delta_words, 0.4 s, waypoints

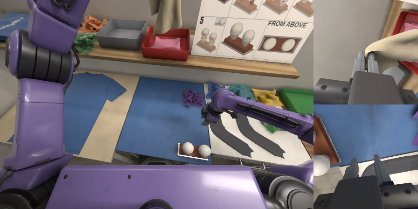R 275 558 248, 0 100 0, 20 0 98, 36. L 22 11 459, 13 44 89, -6 90 -44, 9. Base. Head 0 57. Camera 695, 0 84 54, 100 0 0

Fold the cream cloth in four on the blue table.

R up 1 L left 28 up 10 near 56 tipnear 2 ccw 1 close 3 B500500500 E501500
